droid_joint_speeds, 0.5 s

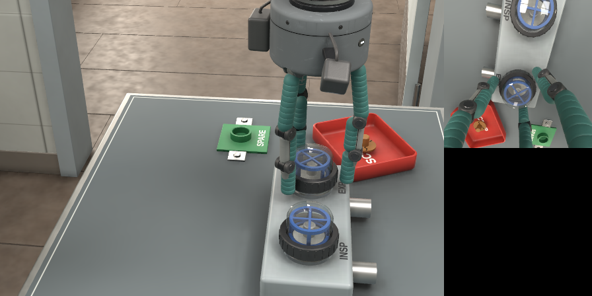R joints 10 -34 29 92 -19 69 -138, 570 127 71, 0 0 -100, -61 -80 0, 65. Torso joints 696. Camera 558 -514 505, -12 83 -54, 99 13 -2

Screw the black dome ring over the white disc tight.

[0.02, -0.02, 0.00, -0.01, 0.00, 0.01, -0.25, 0.62, 0.000]
